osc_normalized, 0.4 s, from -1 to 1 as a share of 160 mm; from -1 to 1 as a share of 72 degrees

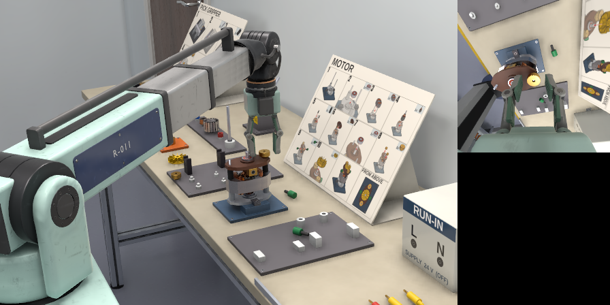R 631 449 130, 0 -1 -100, 97 -23 0, 43. Base. Camera -27 -997 729, 34 87 -36, 92 -39 -6

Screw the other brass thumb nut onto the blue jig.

[-0.001, -0.001, 0.016, 0.000, 0.000, 0.604, 0.10, 0.000, 0.000, 0.000]
